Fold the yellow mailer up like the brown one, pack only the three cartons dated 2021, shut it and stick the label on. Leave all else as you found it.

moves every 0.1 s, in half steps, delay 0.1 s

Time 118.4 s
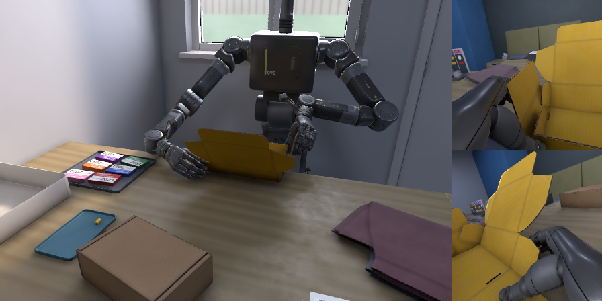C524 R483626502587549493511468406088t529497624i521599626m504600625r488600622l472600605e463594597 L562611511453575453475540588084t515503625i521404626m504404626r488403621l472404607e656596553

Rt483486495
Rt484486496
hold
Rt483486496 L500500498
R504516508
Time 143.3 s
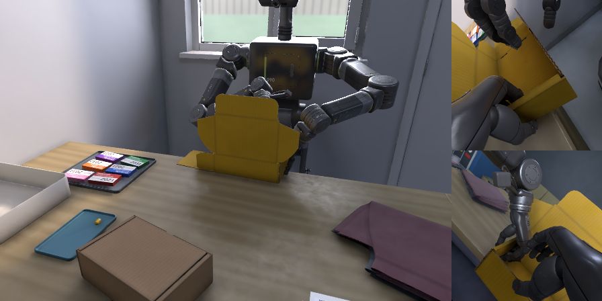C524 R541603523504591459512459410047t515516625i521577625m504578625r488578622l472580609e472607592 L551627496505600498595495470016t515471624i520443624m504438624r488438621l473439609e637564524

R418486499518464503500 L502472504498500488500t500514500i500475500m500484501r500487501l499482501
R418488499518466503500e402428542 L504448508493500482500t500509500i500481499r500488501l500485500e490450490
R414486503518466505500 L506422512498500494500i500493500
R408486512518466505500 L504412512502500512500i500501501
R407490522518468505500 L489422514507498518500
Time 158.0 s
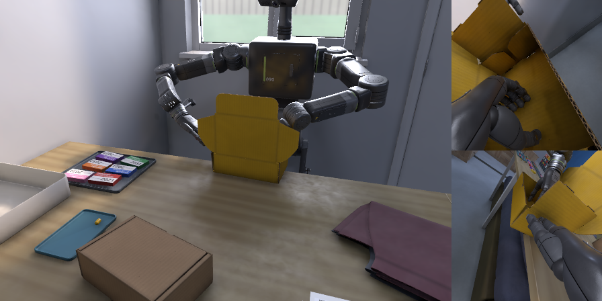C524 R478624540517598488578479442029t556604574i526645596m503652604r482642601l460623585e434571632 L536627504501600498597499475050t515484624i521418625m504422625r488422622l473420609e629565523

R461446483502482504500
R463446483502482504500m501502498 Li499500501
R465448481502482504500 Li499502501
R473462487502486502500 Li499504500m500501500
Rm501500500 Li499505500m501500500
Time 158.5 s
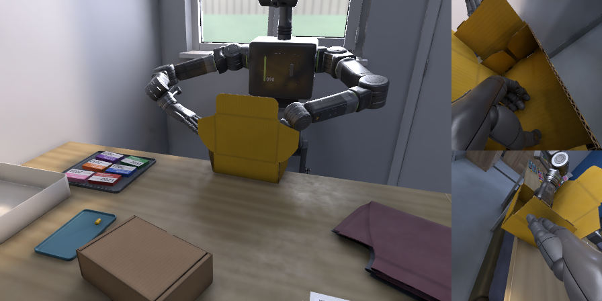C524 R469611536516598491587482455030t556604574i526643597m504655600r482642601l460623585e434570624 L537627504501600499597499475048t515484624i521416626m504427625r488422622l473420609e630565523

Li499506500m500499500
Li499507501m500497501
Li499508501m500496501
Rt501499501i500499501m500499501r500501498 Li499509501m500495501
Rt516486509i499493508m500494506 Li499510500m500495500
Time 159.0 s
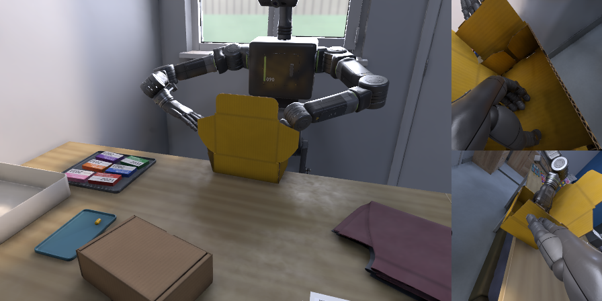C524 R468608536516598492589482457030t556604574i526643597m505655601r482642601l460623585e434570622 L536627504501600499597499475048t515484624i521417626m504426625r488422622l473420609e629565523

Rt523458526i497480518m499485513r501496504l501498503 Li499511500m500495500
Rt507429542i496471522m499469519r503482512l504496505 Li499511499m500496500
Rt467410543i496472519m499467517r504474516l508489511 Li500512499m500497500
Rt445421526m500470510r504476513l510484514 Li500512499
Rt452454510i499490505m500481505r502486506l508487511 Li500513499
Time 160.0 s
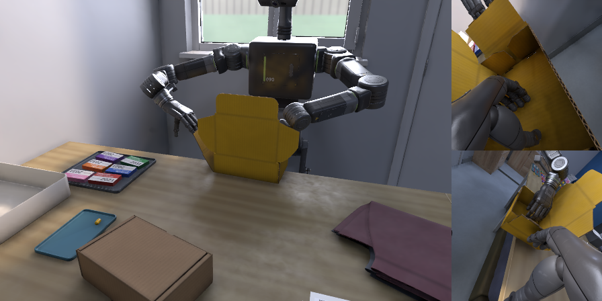C524 R468609536516598492589482457096t518488623i521606624m504606625r488607622l471605602e434570623 L536627504500600499597499475049t515484624i521419625m504421625r488422622l473420609e629565523

R527490475496500490500t498516501i500489501m500488500r500489500l501492504 Li499516499m500500501
R531488471496500490500t500511500i500488500m500488500r500489500 Li499516499
R533490473494500488500t500510500i500489500m500488500r500488500l500494503 Li499517498
R535492473494500488500t500511500i500488500m500488500r500488500l500491503
R535494475493500486500t500506500i500489500m500490500r500488500l500488503 Li499517498
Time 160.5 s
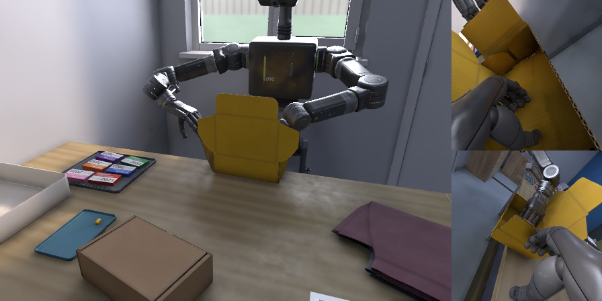C524 R474606530524596488587473458066t515507625i521588626m504588625r488589622l472595607e435571619 L536627504500600499597500475048t515484624i521420626m504422625r488422622l473420609e629565523

R537496477493500484500t500504500i500496500m500495500r500495500l500492501 Li500517498
R537498481493500482500t500499500m500499500r500496500l500494500
R539500482491502482500t500511499i500495500m500498500 Li500512498
R539500484491502482500t501522497i499488499m500494499
R539502484491500482500t502529493i499484497m500492498 Li500508499
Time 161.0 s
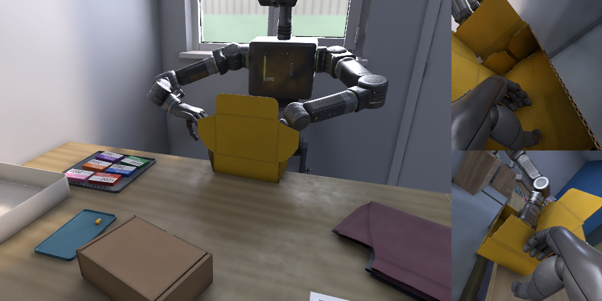C524 R484606525537591482582458460048t515517624i521579626m504579625r488580622l472582609e437576616 L536627504501600499597499475044t515484624i521429625m504422625r488422622l473420609e629565523

R539504482491500482500t500493500i500503500m500501500 Li500503500
R539506482491500482500m500505501 Li501492501m499502502
R537508483491500484500m500508502e512524494 Li501488501m499503502
R537510485493500484500m500506501e512522492 Li501486501m499504502
R537512485493500486500 Li500487502
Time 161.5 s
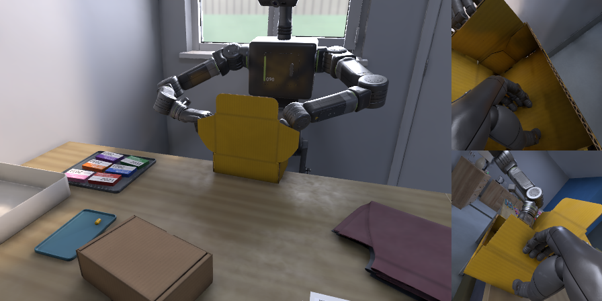C524 R493606521550583475575444464048t515515624i521577625m504580626r488580622l472582609e440582615 L536627504501600498597498475043t515483624i521431624m504419624r488422622l473420609e629564523

R537516485496500490500m500500499 Lt500502501i500487502m499505503
R537518485i500505500 Li500487502
R535518485504500508500m500499500 Li500487501m499506502
R532518487511500522500i500505500 Lt500499500i500488501
R526514487515500531500m500499500 Lm500507502
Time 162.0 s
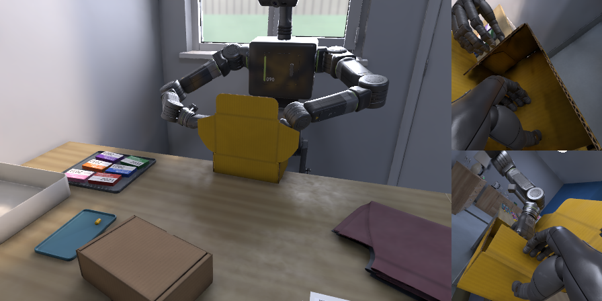C524 R502610518550583475574444464051t515514624i521580625m504580625r488580622l472582609e443586610 L536627504501600498597499475049t515485625i521422625m504419625r488422622l473420609e629564523

R522514491517500535500 Lt500499499
R516514491517500537500i500499500 Lm500508501
R514514493517500537500m500500501
R512514492519500537500i500498500 Li500494500m499508501
R510512494517500533500e506466458 Li500495500
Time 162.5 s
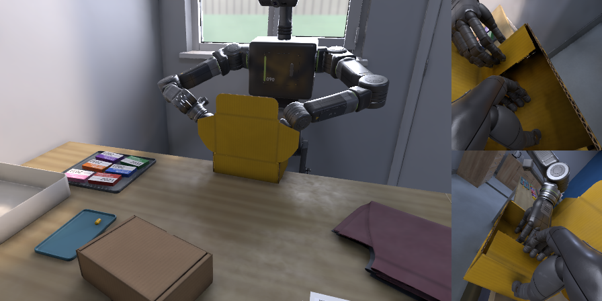C524 R504614517526596487586471458051t515514624i521580625m504579625r488580622l472582609e443579603 L536627504501600498597499475049t515484624i521420626m504420626r488422622l473420609e629564523

Rm500501501 Lm499509500
Li500496500
Li500497500m500509500
hold
Rt500502501i500499501m500499500r500498500l500498500 Li500498500
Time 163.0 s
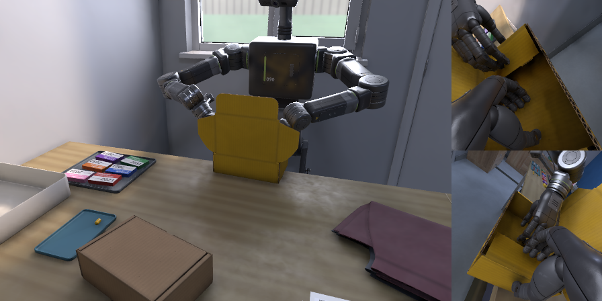C524 R505615517515599493589484457051t515514624i521579625m504580626r488580622l472582609e443575598 L536627504501600499597499475048t515484624i521419625m503423625r488422622l473420609e629565523

R502508494504498508500t500507500i500493500r500493500l500492500 Li500499500
R500516492507498516500t500505500i500495500r500494500l500494500
R500522490509498520500t500506499i500498499m500497499 Li500500501
R498526490509498520500
R496528494509498516500t500507499i500498500m500496499r500499500l500498500 Li500501501m500506500
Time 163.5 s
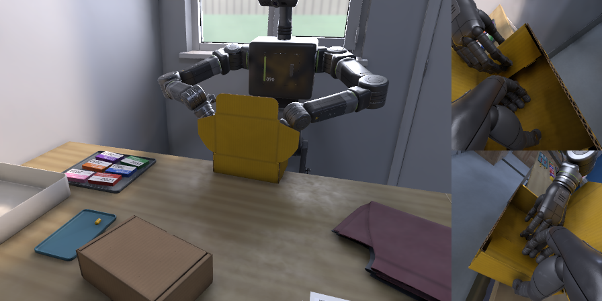C524 R504618516504600498590495458043t515518624i521575625m504578625r488574622l472576609e446574593 L536627504501600499597499475047t515484624i521420625m504424625r488422622l473420609e629565523

R496526496r500498500
R494526500i500497500l500498500 Lm500501500
R494524500t500504500i500497500m500498501r500497499l500498500 Li500504500m500499500
R494518500t500505500i500496500m500497500l500498500 Li500505500m500498500
Rm500497500l500498500 Lm501497500
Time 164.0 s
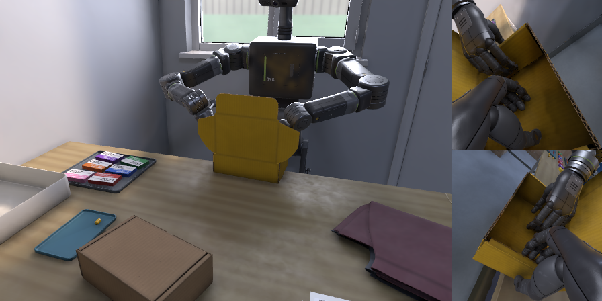C524 R502623516500600500591499458036t515523624i521573625m504575625r488572621l472573609e446575593 L536627504501600499597499475046t515484624i522418625m504428625r488422622l473420609e629565523

Rt500505499i500495499m500496499l500497500 Li499507501m501496501
Rt500506499i500495499m500496500r500498500l500497500 Li499508501m500495501
Rt500508499i500494499m500496500 Li499509501m500495501
Rt501509498m500496499r500500501l500498500
Rt501511498i500494499m500496499r500500501l501498500 Li499510500m500496500
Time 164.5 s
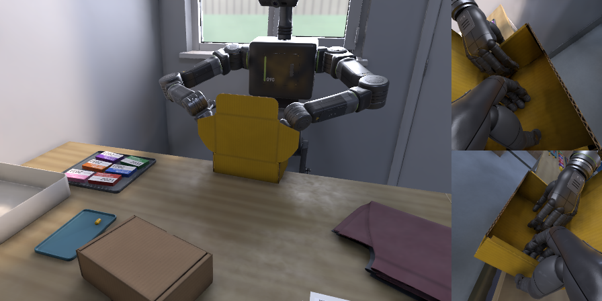C524 R502624516500600500591500458028t515526624i521568625m504570625r488570621l472569609e446575593 L536627504501600499597499475048t515484624i521419626m504424625r488422622l473420609e629565523

Rt501512498i500494499m500495499r500499500l501498500
R504500498t501512497i500493498 Li499510499
R504500498t501514496i499493498m500496499r500498499l500498500
R502500498t501515496i499492498m500495499l500498500 Li499510499
R500498498500498498500t501516496 Li499511500m499499501
R496498498498498496500t502517495i500491498r500499500
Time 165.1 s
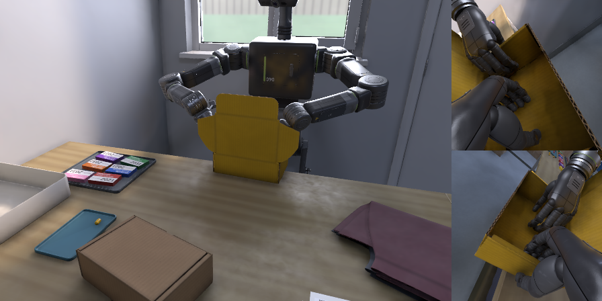C524 R502624516500600500591500458024t515529623i521566624m504568625r488569621l473566609e446575593 L536627504501600499597499475048t515484624i521420625m504421625r488422622l473420609e629565523

R496498498t502518495i500490498m500494498l500499500
R494496498498500496500t502519494i500489497m500493498r500499500l500498500 Li500512499
R494496498t501519494i500488497m500492498 Li500512499m500500501
R492496498498500496500t501520493i499486496m500491497r500498500
R492494498t501521493i499485496m501490497 Li500513499
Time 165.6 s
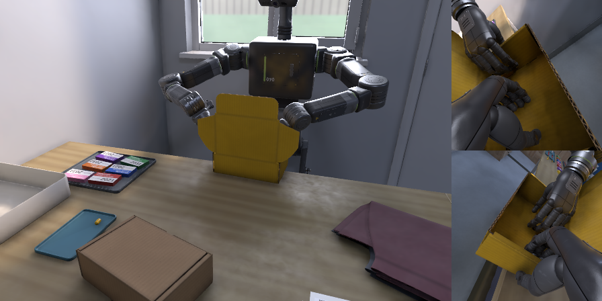C524 R501624517504600498591496459021t516531623i521566625m504568625r488569621l473565609e445576595 L536627504500600499597500475048t515484624i521421626m504421626r488422622l473420609e629565523

R492494498500500498500t501522492i499484495m501489496l500498500 Lm499500500
Rt501523492i500483495m501488496r500497499
Rt501523491i500482494m500488496r500497499l500497499 Li500514498
Rt501523491i499483494l500497499 Lm501500500
Rt501524490i499484494m500490496l500497499 Lm501500500
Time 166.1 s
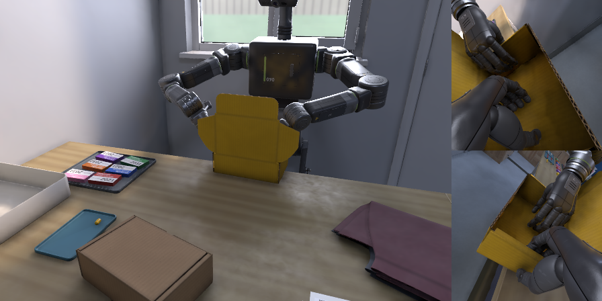C524 R500624517505600498591495460013t516535623i522562625m505564625r488566620l473564609e445576595 L536627504500600499597500475048t515484624i521421626m503422625r488422622l473420609e629565523

Rt501523490i499485495m500491497r500499500
R502490498t501522490i499486495m500492497l501497500
R502494498t501523489i499485494m500491497r500499500
R502502498500500502500t502525488i499484493m500490496r500498500
R502510498500500506500t502527487i499483493m501490496l500497499 Li499512499m500498501
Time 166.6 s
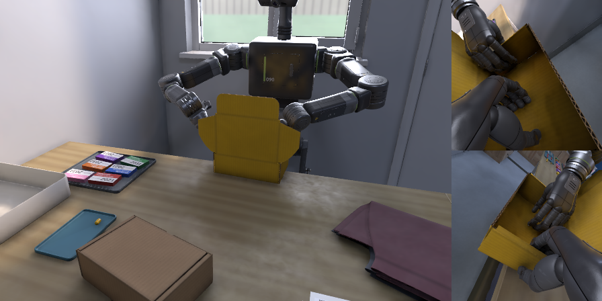C524 R500624517505600498591495460004t516539622i521558624m504559624r488564620l473562609e445576595 L536627504501600499597499475046t515484624i521423625m504423625r488422622l473420609e629565523

R502518498502500508500m501490496
R502524498504500510500
R502530498511502518500t502528486r500498500l501498500
R504532498515502527500e515486467
R504534498517500533500t504530484m500492497l500500501e520482459 Li500512500m500498501
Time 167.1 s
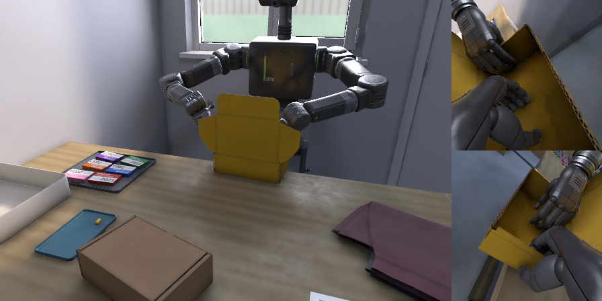C524 R500624516494600502591507460004t516539623i520557624m504558624r488561620l473560609e447574591 L536627504501600499597499476046t515484624i520422625m504423625r488422622l473420609e629565523

R504536498517500533500
R502536498517500533500t504531484r500498500l499499500
R502534498515502531500
R500532498515502531500
R498532500515500527500
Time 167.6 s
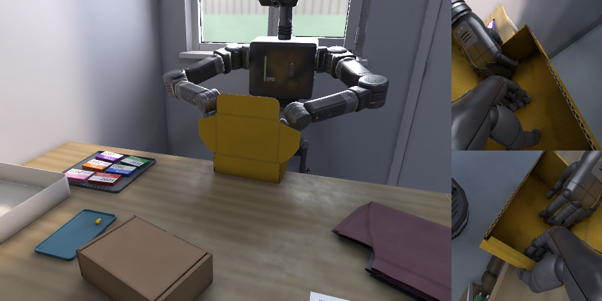C524 R501626516471595511587531461005t516536623i520555623m504557623r488559620l472559609e452570583 L536627504501600499597499475047t515484624i520422626m504422626r488422622l473420609e629565523

R496532500511500520500i500487495r500498500l500499500 Li501512498
hold
R496530502
Lm500499500
Li501511499
R496526502 L516520495i502511499
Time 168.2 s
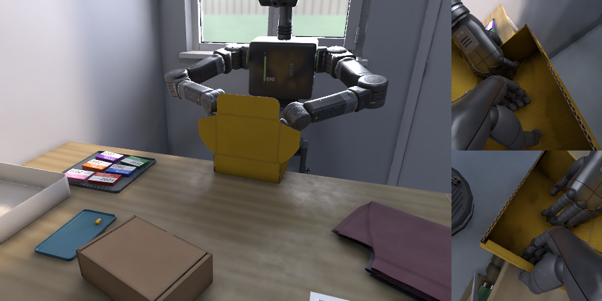C524 R501626516466593514585537462006t516536623i521555623m504558624r488558621l473558609e454569580 L536627504501600499597499475046t515484624i520423625m504422625r488422622l473420609e629565523

R498520500 L518504493
R500514500 L516482493
R500510500 L510460494i500499500
R500504502 L502434496i499491501m500502500
R500500502 L502422498i499490501
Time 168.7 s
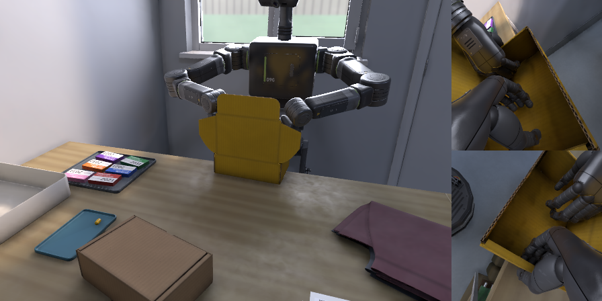C524 R501626515465593514585537462006t516536623i521556623m504559624r488558621l473558609e454569579 L538622503504600499597495475043t515484624i522432625m504421625r488422622l473420609e630562523

R498498494506500510500i499485494m500491496r500497499l500499500 L504422498i499493501
R495502482 L510432496e506462498
R491506472504498508500 L516440491500496500500i500498500e512464500
R491506470504498508500 L523446485500490502500
R489506470504498508500 L529458483500484504500
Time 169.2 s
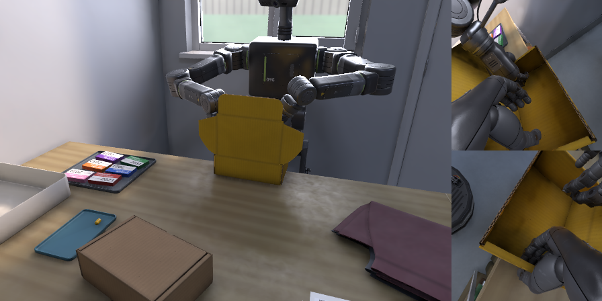C524 R500625511465592515585538464006t516536623i521556623m504560624r487559621l473557609e457568577 L540605501505600498597495477047t515484624i521423626m504422625r488422622l473420609e632553522

R489506470 L535472485500478506500
R487508468504500508500 L537484485500476506500
R489508468504500510500 L535488485500476506500
R487508468504498510500 L535490485500476506500
R487506470 L533490485500474508500
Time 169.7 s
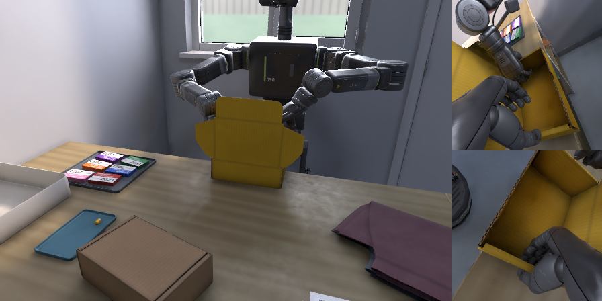C524 R497625502464592514586539466007t515536623i521555623m504560624r487560621l473557609e462567572 L548600497500600499600500495047t515484624i521422625m504422625r488422622l473420609e642550524

R487506470504500508500 L535492485500474508500
R487508470502500508500 L534492487500474506500e539490515
R487508468 L536492487500476506500e537488515
R487508470504500510500 L534490487500476506500
R491506480 L524492491500482504500
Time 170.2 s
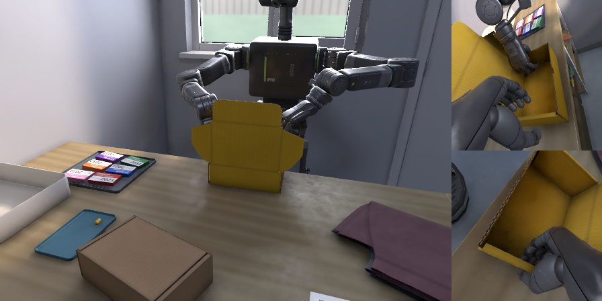C524 R494625493464592513587538468007t515536623i521555623m504560624r487560621l473557609e470566566 L557597492494600498598506519047t515484624i521422625m504422625r488422622l473420609e654548528

hold
R496506502502502508500 L500498500
hold
hold
hold
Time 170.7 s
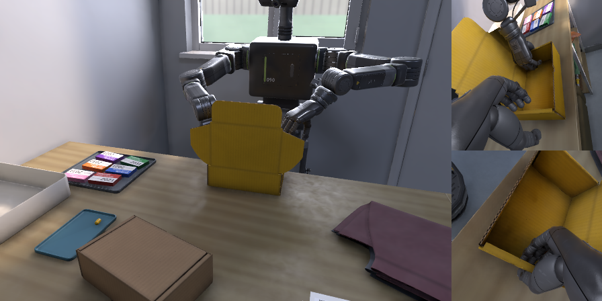C524 R494625492464592513587538469007t515536623i521556623m504560624r487560621l473557609e472566565 L559597492493600498597507522047t515484624i521422625m504422625r488422622l473420609e656548529

hold
L502498504
Rt506533484m501489496l499499500 L502498506
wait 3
L500498502
R498508506 L502498502 B501498500
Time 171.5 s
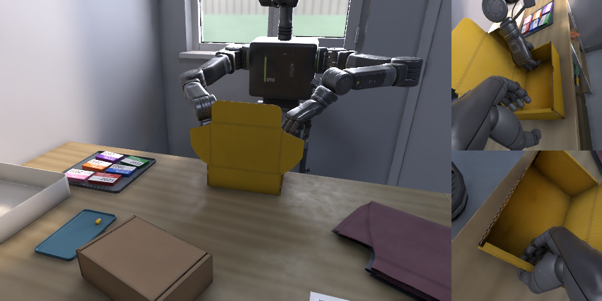C524 R494625492464592513587538469007t516536623i521555623m504560624r487560621l472557609e472566565 L559597492494600498597507522047t515484624i521422625m504422625r488422622l473420609e656548529

R502508508 L506498504 B502496501
R504508510504504508500 L508498506500502500500 B503494502
R506508512e506494496 L510498508 B504492503
R509506514 L512498508 B505491503
R511506514504504508500 L514498507500502500500 B506490504
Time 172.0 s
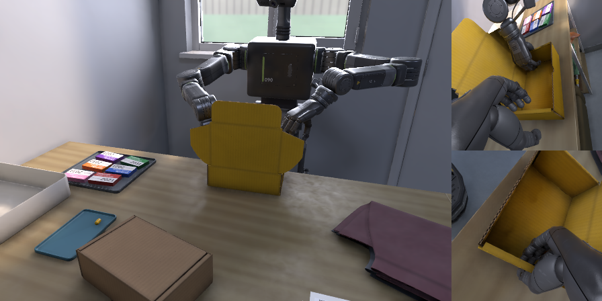C524 R494625492464592513587538469007t516536623i521556623m504560624r487560621l472557609e469566564 L559597492493600498597507522047t515484624i521422625m504422625r488422622l473420609e656548530

R513508516 L516500507 B507488504
R517506517504504508500 L520500507500502500500 B507487505
R517506519504504508500 L518498509 B507487505
R517506519504506508500 L522498511500502500500 B508486506
R519506519 L524498511500502500500 B508485506
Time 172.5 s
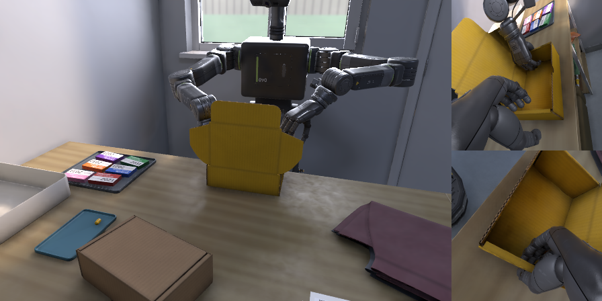C524 R494624492464592513587538469006t516536623i521556623m504559624r487559621l472557609e462566562 L559597492493600498597507522047t515484624i521422625m504422625r488422622l473420609e654549532

R519508519504504508500 L522498511500504500500 B508485505
R519508519504504508500 L518496511 B507486505
R517508519l501499500 L520496509 B507487505
R517508517504504508500 L520498509500502498500 B507487505
R517508517504504508500 L518498509 B507488504
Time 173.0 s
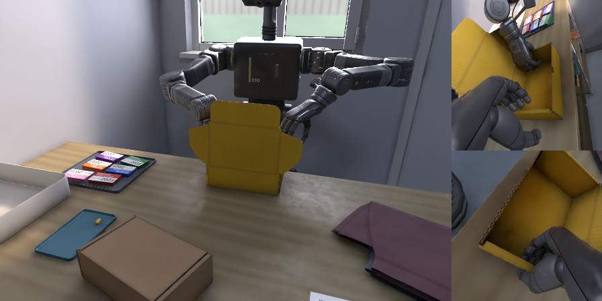C524 R494625492464592513587538469006t516536623i521556623m504559624r487559621l472557609e454567558 L559597492493600498597507522047t515484624i521422625m504422625r488422622l473420609e653549536

R515506515 L516500507500502500500 B506489504
R511506514504504508500 L514500505 B505491504
R508506512 L512498508500502500500 B504493503
R506506512 L510498506 B503494502
R504508510 L508498504 B502496501
